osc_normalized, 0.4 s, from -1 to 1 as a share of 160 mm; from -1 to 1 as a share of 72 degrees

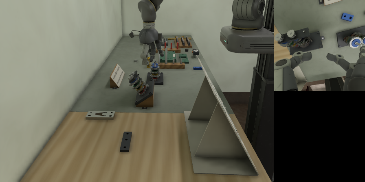R 525 66 169, 0 0 -100, -25 -97 0, 43, tips 0 -34 158, 30 124 157, 0 32 160, -30 125 157. Base. Camera 411 1360 552, 13 -91 -38, -99 -13 -3

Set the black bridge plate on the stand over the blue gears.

[0.049, 0.445, 0.071, 0.003, 0.003, 0.225, 0.45, 0.000, 0.000, 0.000, 0.000, 0.000, 0.000, 0.000, 0.000, 0.000, 0.000, 0.000, 0.000, 0.000, 0.000, 0.000]
